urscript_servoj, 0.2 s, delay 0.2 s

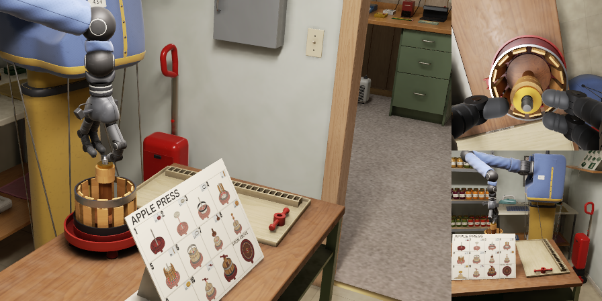R joints 116 63 -128 117 -71 2 -35, 639 -444 258, 2 0 -100, -100 7 -2, 39, tips 0 -33 159, 15 27 160, -15 31 160. Torso joints 846. Camera 1909 -1496 948, -58 72 -37, 77 64 5
servoj([2.0159, 1.1002, -2.2309, 2.0465, -1.2367, 0.0368, -0.6123])
rq_move(190)
set_thumb([0.000, -0.033, 0.159])
set_index([0.015, 0.027, 0.160])
set_middle([-0.015, 0.031, 0.160])
set_torso([0.846])

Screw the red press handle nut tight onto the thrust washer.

servoj([2.0225, 1.0978, -2.2266, 2.0464, -1.2479, 0.0474, -0.6098])
rq_move(178)
set_thumb([0.000, -0.036, 0.159])
set_index([0.015, 0.034, 0.160])
set_middle([-0.015, 0.034, 0.160])
